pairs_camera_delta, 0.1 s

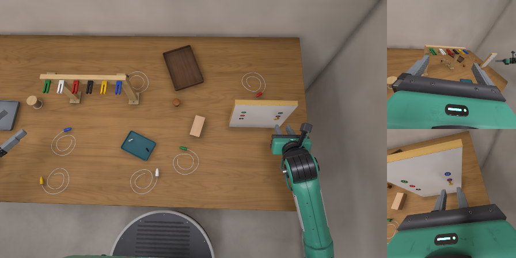R 303 -1 926, 4 -51 86, 100 1 -3, 26. L -552 -17 827, 65 -69 32, 75 52 -41, 110. Base. Camera 1855, -3 -30 -95

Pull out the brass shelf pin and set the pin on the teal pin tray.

R: position x=-1 y=-5 z=+9 grip=-6 | L: position x=+0 y=+0 z=+0
